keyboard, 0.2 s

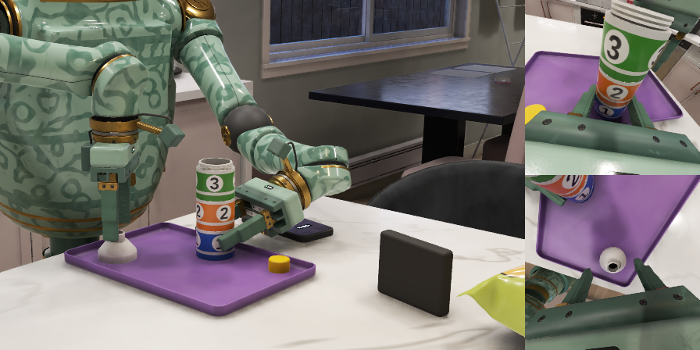R -199 366 1183, 0 100 0, -4 0 -100, 74. L -61 388 1202, -78 34 -53, -56 1 83, 53. Camera 421, 0 24 97, 100 -2 0

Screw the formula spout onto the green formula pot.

R> a1 f21 s1 L> x13
